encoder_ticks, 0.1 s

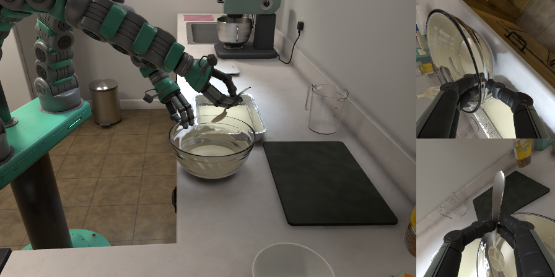R joints 6 9 -9 20 67 7 62, 858 -100 226, 81 25 -53, -2 -90 -44, 0, tips 0 8 133, 12 15 148, -12 15 148. L joints -20 8 -1 26 22 4 -33, 702 -60 96, 60 -30 -75, -59 47 -66, 0, tips 0 8 144, 12 -9 146, -12 -9 147. Camera 996 -953 597, -21 84 -51, 97 25 2
2115,2153,1951,2278,2805,2132,2755,0,0,8,133,12,15,148,-12,15,148,1815,2134,2036,2342,2295,2098,1671,0,0,8,144,12,-9,146,-12,-9,147

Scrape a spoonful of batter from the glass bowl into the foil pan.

2146,2151,1910,2288,2804,2109,2879,0,0,12,132,12,2,143,-12,1,141,1814,2133,2039,2344,2294,2094,1669,0,0,-7,138,12,16,132,-12,18,129
